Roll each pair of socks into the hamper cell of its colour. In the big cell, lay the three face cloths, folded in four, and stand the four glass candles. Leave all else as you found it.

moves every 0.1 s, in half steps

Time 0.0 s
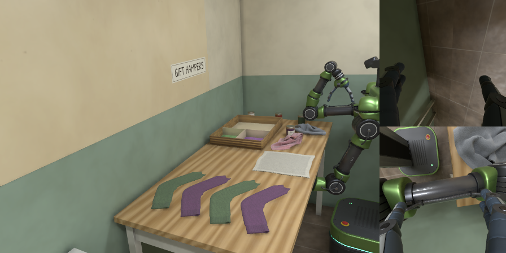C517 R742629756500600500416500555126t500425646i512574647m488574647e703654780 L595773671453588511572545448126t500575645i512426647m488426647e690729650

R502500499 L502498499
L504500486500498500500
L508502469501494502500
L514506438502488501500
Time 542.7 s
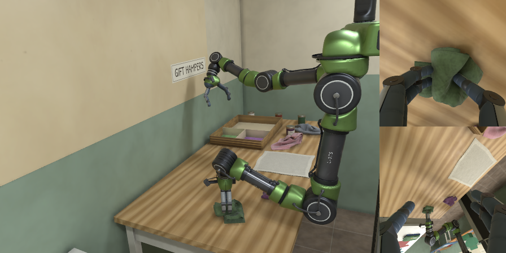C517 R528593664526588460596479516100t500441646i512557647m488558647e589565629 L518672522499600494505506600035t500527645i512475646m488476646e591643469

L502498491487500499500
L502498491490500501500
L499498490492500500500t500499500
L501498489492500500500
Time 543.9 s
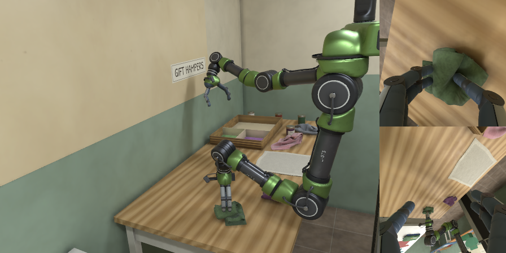C517 R528593664526588460596479516100t500441646i512557647m488558647e589566629 L518670519498594466505534594035t500528645i512475646m488476647e585642475

hold
hold
hold
L501492496
L500484492t500506502i500494502m500494502
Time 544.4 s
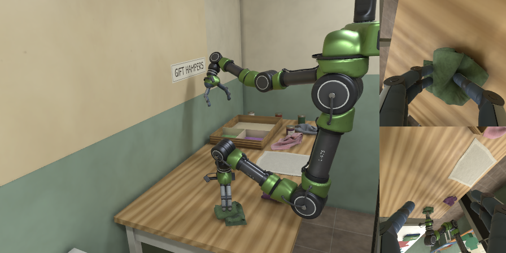C517 R528593664526588460596479516100t500441646i512557647m488558647e589566629 L518670519498593464505536593035t500528645i512475646m488476647e584642475

L500472485t500523503i500476503m500476503
L501464481t500537501i500464501m500461501
L501458483513500501500t500536498i500462498m500461498
L501458489525500499500t500524497
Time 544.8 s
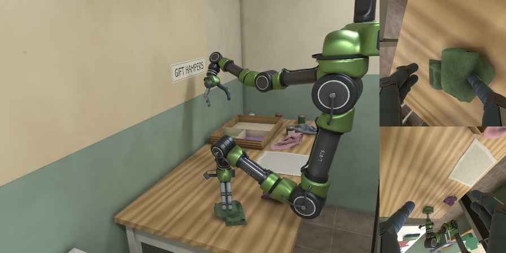C517 R528593664526588460596479516100t500441646i512557647m488558647e589566629 L518665517498594465505535594102t500561648i512442649m488441649e584642475

L501460498533502499500
L501460504535504499500
L500462516532508497500
L503464524526512497500
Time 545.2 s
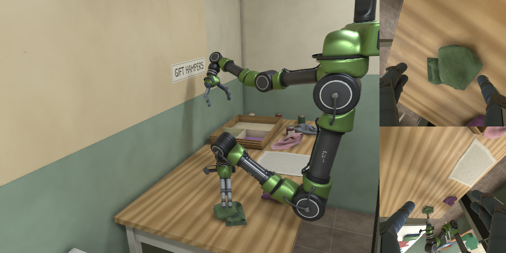C517 R528593664526588460596479516100t500441646i512557647m488558647e589566629 L518659518499599483507517598125t500572646i512430647m488430647e584642473

L501470527520512498500
L502476522514510498500
L502484514510508499500
hold
